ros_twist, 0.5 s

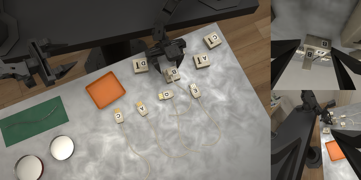R 317 -147 257, -25 85 -46, 96 29 1, 66. L 357 181 28, 61 7 -79, -13 99 -1, 66. Camera 705 -3 1096, -27 4 -96, 22 98 -2

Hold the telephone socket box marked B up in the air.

right_twist: {linear: {x: 0.000, y: 0.000, z: 0.000}, angular: {x: 0.00, y: 0.00, z: 0.00}}
right_gripper: {position: 0.066}
left_twist: {linear: {x: 0.014, y: 0.001, z: -0.018}, angular: {x: 0.00, y: 0.00, z: 0.00}}
left_gripper: {position: 0.066}
